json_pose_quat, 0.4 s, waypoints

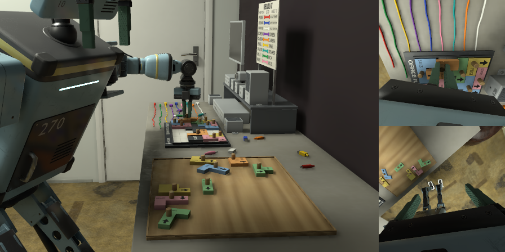R 411 -232 414, 0 0 -100, 0 -100 0, 110. L 178 749 53, -1 0 -100, 98 20 -1, 12. Base. Camera 832 -895 444, -35 90 -24, 93 36 0
{"right": {"position": [0.411, -0.232, 0.414], "rotation": [0.000, -1.000, 0.000, -0.001], "gripper": 0.110}, "left": {"position": [0.178, 0.749, 0.053], "rotation": [0.003, -0.633, -0.774, 0.001], "gripper": 0.012}, "base": [0.000, 0.000, 0.000]}

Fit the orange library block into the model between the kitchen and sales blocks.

{"left": {"position": [0.177, 0.750, 0.041], "gripper": 0.000}}
